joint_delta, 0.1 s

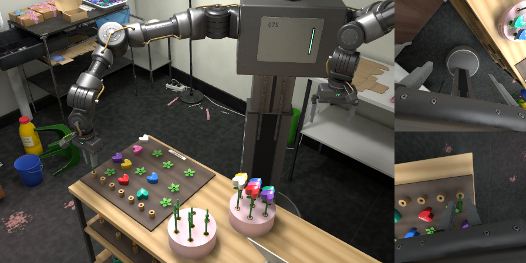R joints 86 73 -124 66 -54 13 -63, 383 -706 89, -1 0 -100, -50 -87 1, 22. L joints 127 14 -120 136 -51 12 -153, 364 131 321, 0 0 -100, 0 -100 0, 110. Torso joints 890. Camera 1430 -232 1043, -80 -6 -60, -7 100 0

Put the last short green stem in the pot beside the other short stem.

R499499500499500501500484
